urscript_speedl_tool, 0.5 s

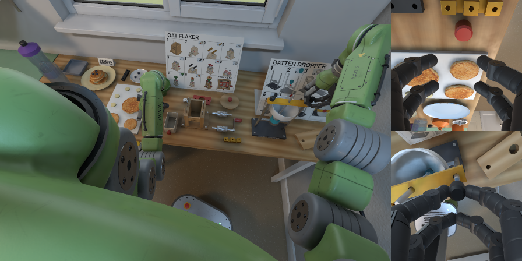R 454 535 409, 0 100 0, 92 0 -38, 13, tips 19 -14 147, 18 16 146, -18 4 143, -18 -7 143. L -252 710 469, -37 93 5, -13 0 -99, 46, tips 18 31 146, 18 -31 147, -18 -31 146, -18 31 146. Base. Head 27 62. Camera 1567, 0 88 47, 100 0 0

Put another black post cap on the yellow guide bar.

speedl(in_tool([0.014, -0.003, 0.018, 0.00, 0.00, 0.00]), a=5) # right
rq_move(255) # right
set_thumb([0.000, 0.000, 0.000]) # right
set_index([0.000, 0.000, 0.000]) # right
set_middle([0.000, 0.000, 0.000]) # right
set_ring([0.000, 0.000, 0.000]) # right
speedl(in_tool([0.000, -0.001, 0.000, 0.00, 0.00, 0.00]), a=5) # left
rq_move(163) # left
set_thumb([0.000, 0.000, 0.000]) # left
set_index([0.000, 0.000, 0.000]) # left
set_middle([0.000, 0.000, 0.000]) # left
set_ring([0.000, 0.000, 0.000]) # left
set_base([0.000, 0.000, 0.000])
set_head([0.00, 0.00])
